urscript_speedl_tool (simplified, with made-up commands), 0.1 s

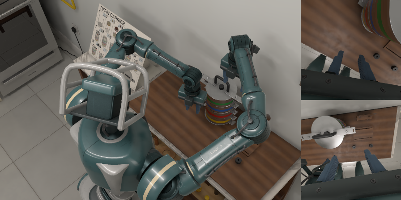R 219 1033 866, 1 100 2, 74 1 -67, 65. L 62 1217 895, 0 100 0, 88 0 -47, 37. Base. Camera 1378, -8 78 62, 99 10 0

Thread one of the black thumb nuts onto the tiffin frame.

right: speedl(in_tool([-0.143, 0.211, 0.000, -0.04, 0.02, -0.20]), a=5)
right: rq_move(162)
left: speedl(in_tool([-0.089, 0.216, 0.124, 0.02, -0.01, -0.72]), a=5)
left: rq_move(169)
set_base([0.000, 0.000, 0.00])
